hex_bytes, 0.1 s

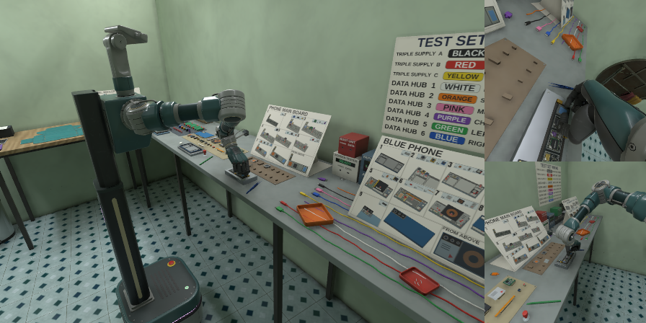R -24 537 1107, 5 100 -3, 50 -5 -86, 4, tips 17 33 106, 18 61 108, 7 44 74, -10 40 66, -22 39 59. Base. Camera 565, -2 39 92, 100 5 0

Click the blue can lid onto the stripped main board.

7F9804819800800800F4A800800800800800800800800800800800800800800800800800800
